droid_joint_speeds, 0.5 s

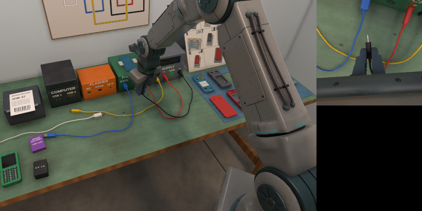R joints 42 46 6 94 -1 27 -14, 542 -364 77, 22 -10 -97, -40 -92 0, 9. Torso joints 546. Base. Camera 217 328 718, 25 -69 -68, -92 -39 5

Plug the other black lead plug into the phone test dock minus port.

[-0.18, 0.24, -0.27, -0.37, 0.12, 0.12, 0.50, 1.00, 0.000, 0.000, 0.000, 0.000]
